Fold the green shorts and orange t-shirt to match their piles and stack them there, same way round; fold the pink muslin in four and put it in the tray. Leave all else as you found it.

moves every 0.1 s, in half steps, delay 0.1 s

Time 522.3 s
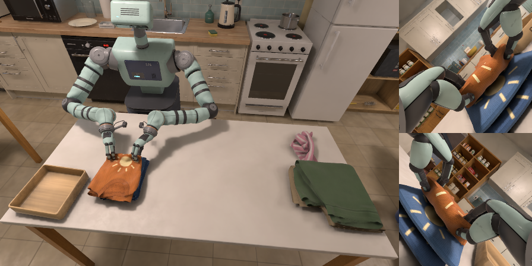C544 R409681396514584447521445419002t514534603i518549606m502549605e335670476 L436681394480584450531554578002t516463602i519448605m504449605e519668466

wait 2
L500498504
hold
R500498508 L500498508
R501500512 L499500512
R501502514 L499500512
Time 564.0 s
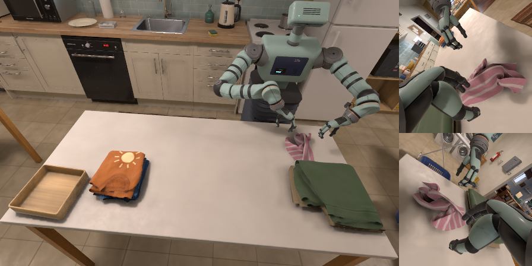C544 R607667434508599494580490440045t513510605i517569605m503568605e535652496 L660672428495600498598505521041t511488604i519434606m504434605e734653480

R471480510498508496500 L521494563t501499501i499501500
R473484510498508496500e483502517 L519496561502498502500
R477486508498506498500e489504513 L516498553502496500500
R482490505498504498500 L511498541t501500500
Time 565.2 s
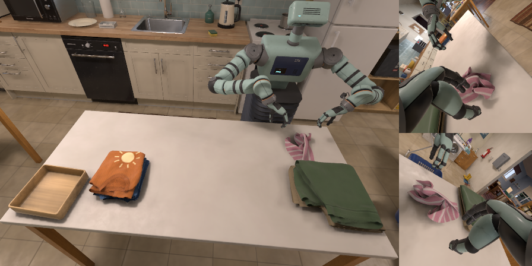C544 R600663436510599491575486435045t513511605i517569605m503568605e529651501 L664672444496600495598505521038t513486605i518435606m504435605e745654488

L481508513482512495500t501490498i499507499m500504499
L481508513482512495500t500498500i500502500m500501500
L483508513482514495500t500490498i500507499m500504499
L483508513482514495500t499501500i500501500m500501500
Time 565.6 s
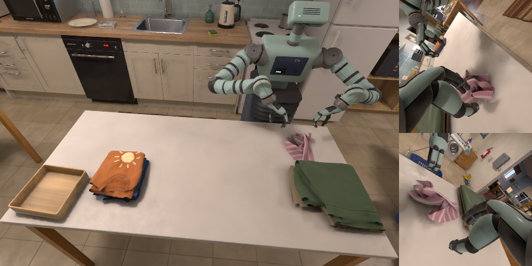C544 R600663436510599491575486435045t513511605i517569605m503568605e529651501 L660675446498598482599504510029t513480604i518440605m504437605e743657488

L481510513482514495500t500497500i500503500
L481510515484512495500t501491498i500507498m500504499
L483508515484512495500t500502500i500499500m500501500
L487512509486510497500t500494499i500504499m500503500
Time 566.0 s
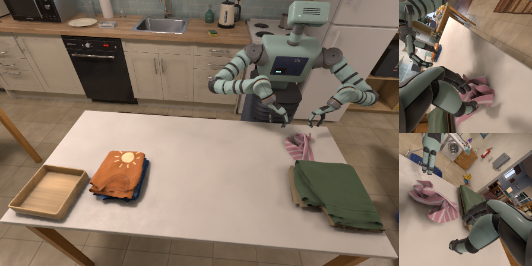C544 R600663436510599491575486435045t513511605i517569605m503568605e529651501 L656677448500595469600501500018t513474603i518445604m504441604e741660488

L494518500t499506501i500496501m500501501
L500522494498502500500t500504501
L500524494
L500522494
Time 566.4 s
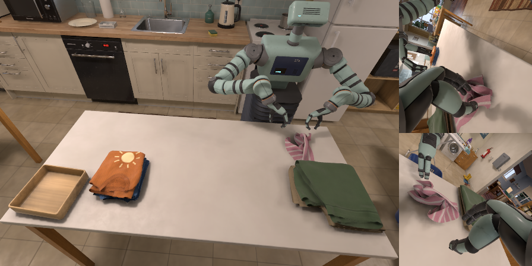C544 R600663436510599491575486435045t513511605i517569605m503568605e529651501 L655683447499594466600500498025t513479604i518442605m504442605e740664490

L502522494
L502520496
L504514496
L504512498
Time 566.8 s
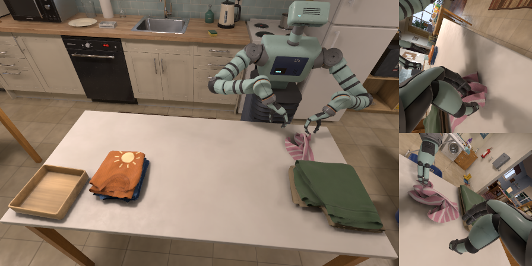C544 R600663436510599491575486435045t513511605i517569605m503568605e529651501 L656687446499594466600500498025t513480604i518442605m504442605e740667492

L504510498
L504510498
L506510498
L504508498
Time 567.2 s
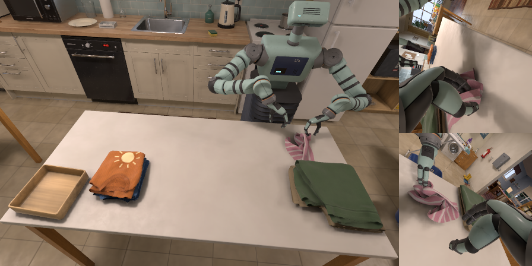C544 R600663436510599491575486435045t513511605i517569605m503568605e529651501 L656690445499594466600500498025t513480604i518442605m504442605e740668493

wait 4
Lt500499500
Lt500493499i500504499m500503499
L498496502t500498500i500501500m500502500
Lt500496500i500503500m500505500
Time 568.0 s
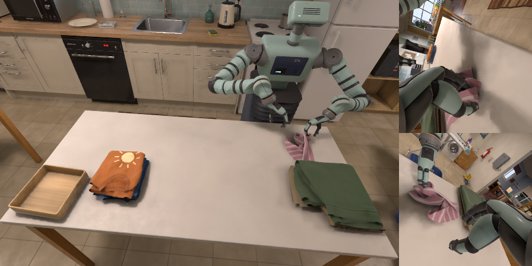C544 R600663436510599491575486435045t513511605i517569605m503568605e529651501 L657691445499594466600500498021t513477604i518443605m504443605e740669493

L498498500i500502501
L498498500t500497500i500503500m500505500
L498496502t500497500i500504500m500505500
L498496502t500497500i500505500m500505500
